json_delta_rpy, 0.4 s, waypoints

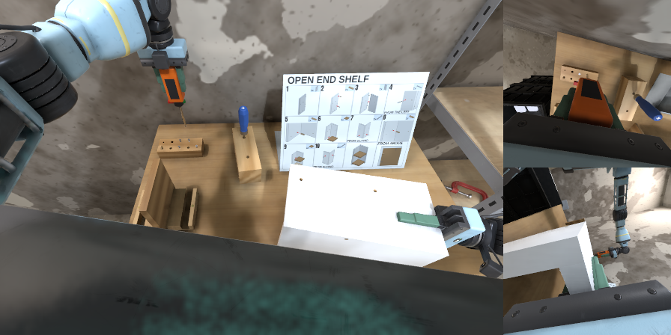R 346 -277 161, 4 100 0, 0 0 100, 18. L 630 314 243, -1 1 -100, 18 -98 -1, 42. Base. Head 9 53. Camera 96 11 626, 59 9 -80, 15 -99 0

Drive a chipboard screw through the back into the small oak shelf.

{"right": {"position": {"x": -2.3, "y": 0.0, "z": -2.1}, "rotation": {"roll": 0.6, "pitch": -0.3, "yaw": 0.2}, "grip": 0.00}, "left": {"position": {"x": -16.7, "y": -6.3, "z": -31.9}, "grip": 0.29}, "base": {"forward": 0.0, "left": -0.1, "turn_left": 0.0}}
